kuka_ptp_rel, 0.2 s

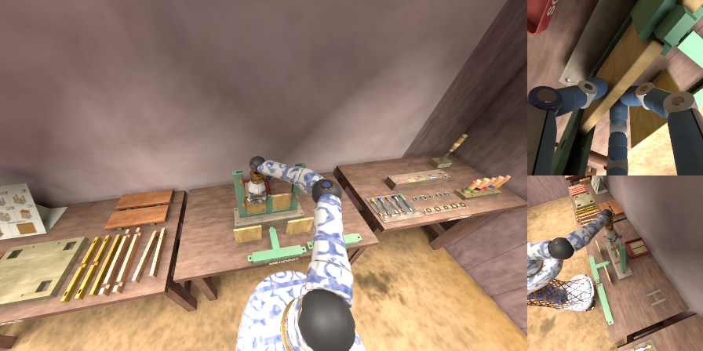R joints 30 84 78 75 100 -76 40, 631 70 194, 3 6 -100, -100 -6 -3, 12, tips 0 -17 147, 7 10 143, -9 9 144. Torso joints 592. Base. Head -10 43. Camera 22 136 942, 72 -13 -68, -18 -98 0

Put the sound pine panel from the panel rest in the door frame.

PTP_REL {A1 0.83, A2 -2.13, A3 1.02, A4 1.62, A5 1.25, A6 -1.09, A7 0.72}
GRIP(30.2)
SET_thumb({thumb_x 0.0, thumb_y -7.1, thumb_z 0.2})
SET_index({index_x 9.3, index_y 2.1, index_z 2.7})
SET_middle({middle_x -8.3, middle_y 2.5, middle_z 1.7})
